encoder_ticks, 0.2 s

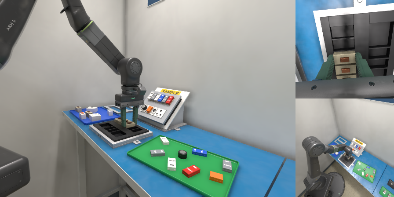R joints 27 42 90 0 49 89, 464 -278 39, 0 0 -100, -90 43 0, 43. Torso joints 453. Camera -59 -587 248, 90 40 -17, 41 -91 4
2354,2522,3068,2049,2603,3055,43,453

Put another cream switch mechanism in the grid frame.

2355,2535,3073,2052,2583,3052,33,452
